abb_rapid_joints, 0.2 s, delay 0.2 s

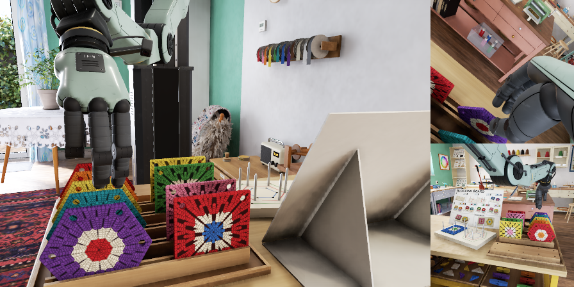R joints 35 48 53 17 -69 -33, 741 -383 180, -3 -3 -100, 100 -7 -3, 18, tips 19 38 149, 31 75 150, 8 75 150, -13 48 79. Torso joints 701. Camera 1164 -453 304, -85 48 -20, 49 87 2
MoveAbsJ [35.3,47.7,52.6,17.1,-69.4,-33.3], vmax, fine, tool0;
g_MoveTo 18.1;
Set_thumb [19.4,37.8,148.9];
Set_index [30.9,75.0,150.3];
Set_middle [8.1,75.0,150.1];
Set_ring [-13.3,48.3,79.2];
Set_torso [700.8];

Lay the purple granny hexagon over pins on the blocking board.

MoveAbsJ [36.4,49.1,46.4,18.0,-63.0,-30.8], vmax, fine, tool0;
g_MoveTo 17.6;
Set_thumb [19.6,37.8,148.9];
Set_ring [-13.3,48.2,79.1];
